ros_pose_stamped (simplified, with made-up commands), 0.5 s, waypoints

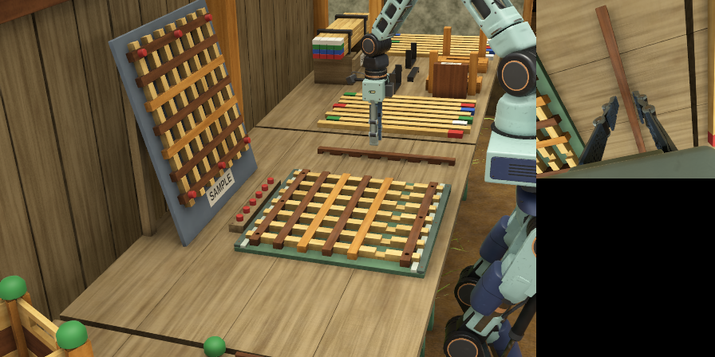R 444 -223 71, -1 1 -100, 0 -100 -1, 34. Base. Camera 7 1740 873, 34 -84 -42, -94 -35 -6
pose: {position: {x: 0.4440, y: -0.2234, z: 0.0712}, orientation: {x: -1.000, y: 0.000, z: 0.004, w: 0.006}}
gripper: {position: 0.0341}
base: {forward: 0.0000, left: 0.0000, turn_left: 0.000}

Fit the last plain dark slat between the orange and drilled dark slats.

pose: {position: {x: 0.4478, y: -0.2230, z: 0.0249}, orientation: {x: -1.000, y: -0.001, z: 0.004, w: 0.004}}
base: {forward: 0.0000, left: 0.0001, turn_left: 0.000}
